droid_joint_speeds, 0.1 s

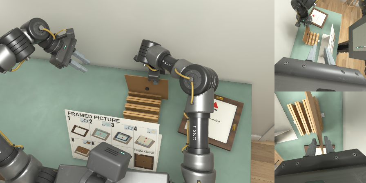R joints 117 4 -121 75 -69 33 75, 600 -100 209, 1 0 -100, 99 -10 1, 27. L joints 154 30 -131 92 -26 69 -86, 480 143 505, -6 -57 -82, -99 10 0, 26. Torso joints 748. Camera -20 -178 1295, 45 13 -88, 9 -99 -10

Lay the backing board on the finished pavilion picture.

[-0.01, 0.01, 0.00, 0.01, 0.00, 0.00, -0.01, 1.00, 0.00, 0.00, 0.00, -0.01, 0.00, 0.00, 0.00, 0.76, 0.000]
